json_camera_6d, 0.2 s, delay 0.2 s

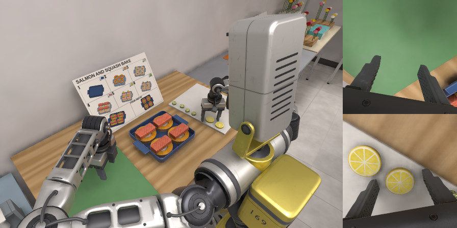R 206 25 1092, -3 75 66, -100 3 -8, 72. L -227 193 735, -3 76 65, 18 -64 75, 62. Base. Camera 755, 3 -76 -65
{"right": {"position": [0.206, 0.025, 1.092], "rotation": [0.081, 0.659, -0.748, -0.996, 0.035, -0.078], "gripper": 0.072}, "left": {"position": [-0.227, 0.193, 0.735], "rotation": [-0.983, -0.138, 0.119, 0.180, -0.640, 0.747], "gripper": 0.062}, "base": [0.000, 0.000, 0.000]}

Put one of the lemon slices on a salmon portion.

{"right": {"position": [0.206, 0.025, 1.092], "rotation": [0.081, 0.659, -0.748, -0.996, 0.035, -0.077], "gripper": 0.039}, "left": {"position": [-0.227, 0.193, 0.735], "rotation": [-0.983, -0.138, 0.118, 0.180, -0.640, 0.747], "gripper": 0.062}, "base": [0.000, 0.000, 0.000]}
